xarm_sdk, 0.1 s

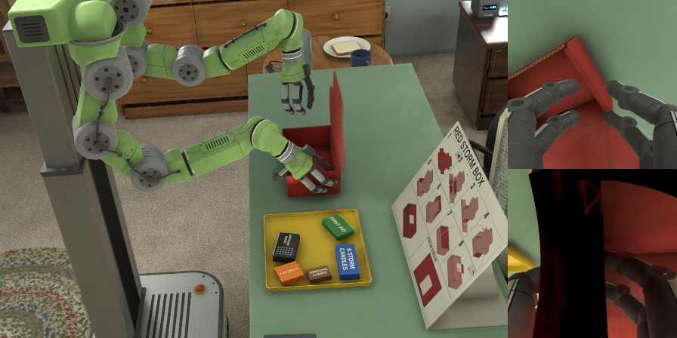R 592 -104 37, 70 0 -71, 1 100 0, 5, tips 18 -11 142, 18 11 143, -18 10 143, -18 -10 142. L 534 141 140, 11 -15 -98, 50 86 -7, 26, tips 18 21 147, 18 -22 147, -18 -21 146, -18 21 147. Base. Camera 453 -1561 1172, -4 81 -59, 100 -1 -8
right.set_servo_cartesian([592.3, -104.1, 37.0, 179.9, 44.6, 179.5])
right.set_gripper_position(35)
right.move_thumb(18.0, -10.5, 142.1)
right.move_index(18.4, 10.7, 142.9)
right.move_middle(-18.4, 10.4, 142.5)
right.move_ring(-18.4, -9.8, 142.4)
left.set_servo_cartesian([533.7, 141.0, 140.0, -175.8, 9.6, 150.5])
left.set_gripper_position(178)
left.move_thumb(18.5, 20.9, 146.6)
left.move_index(18.4, -21.6, 146.8)
left.move_middle(-18.4, -20.9, 146.4)
left.move_ring(-18.4, 20.7, 146.8)
base.move(0.0, 0.0, 0.0)

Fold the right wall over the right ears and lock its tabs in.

right.set_servo_cartesian([593.9, -105.5, 18.8, 179.9, 46.5, 179.8])
right.set_gripper_position(0)
right.move_thumb(18.0, -9.4, 142.6)
right.move_index(18.4, 10.1, 143.5)
right.move_middle(-18.4, 3.0, 140.2)
right.move_ring(-18.4, -2.8, 139.9)
left.set_servo_cartesian([536.0, 140.8, 138.6, -175.8, 9.4, 150.4])
left.set_gripper_position(175)
left.move_thumb(18.5, 20.6, 146.5)
left.move_index(18.4, -21.3, 146.8)
left.move_middle(-18.4, -20.6, 147.1)
left.move_ring(-18.4, 21.0, 146.9)
base.move(0.0, 0.1, 0.0)
